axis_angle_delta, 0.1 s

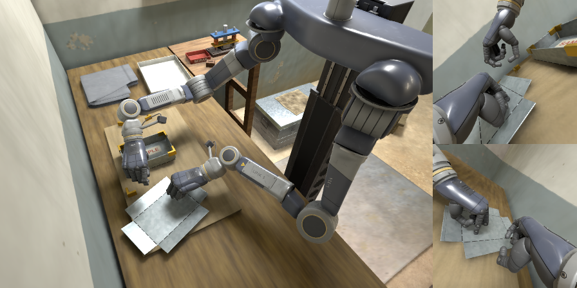R 576 -99 75, 3 29 -96, 29 91 28, 10, tips 17 29 106, 18 65 107, 6 43 74, -9 40 66, -21 39 60. L 511 -43 23, 46 -9 -88, -87 15 -47, 0, tips 21 -44 81, 17 -51 125, 6 -43 74, -10 -40 67, -22 -38 60. Base. Camera 609 437 761, -33 -61 -72, -88 48 0

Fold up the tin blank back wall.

right position: 0.0 0.4 -1.0; rotation: -0.54 0.84 0.03 0.9; gripper: 1.0; thumb: 0.0 0.0 0.0; index: 0.0 0.0 0.0; middle: 0.0 0.0 0.0; ring: 0.0 0.0 0.0; little: 0.1 0.0 0.0
left position: 0.0 -0.2 -2.0; rotation: 0.36 0.93 -0.02 2.2; thumb: 0.1 0.0 0.0; index: 0.1 0.9 -0.3; middle: 0.0 0.0 0.0; ring: 0.0 0.0 0.1; little: 0.0 0.0 0.0
base: 0.0 0.0 0.0
